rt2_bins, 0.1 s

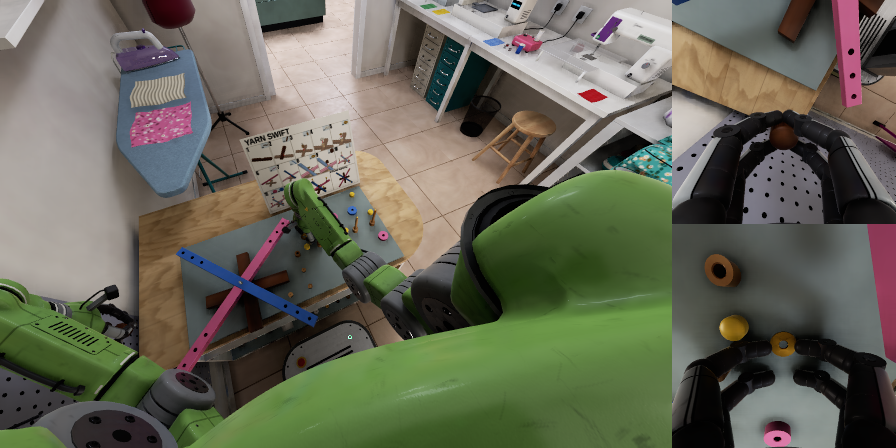R 517 -102 6, 0 1 -100, 95 31 1, 21, tips 18 -19 131, 18 18 131, -18 17 130, -18 -18 130. L 357 413 193, 0 0 -100, -92 -39 0, 0, tips 19 5 146, 18 -8 145, -18 -13 147, -18 12 146. Base. Camera 93 -27 782, 47 -21 -86, -42 -91 0

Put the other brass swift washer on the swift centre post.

0 128 128 128 128 128 128 206 128 127 128 128 129 128 128 127 128 128 129 128 128 128 128 128 128 128 255 128 128 128 128 128 128 128 128 128 128 128 128 128 128 128
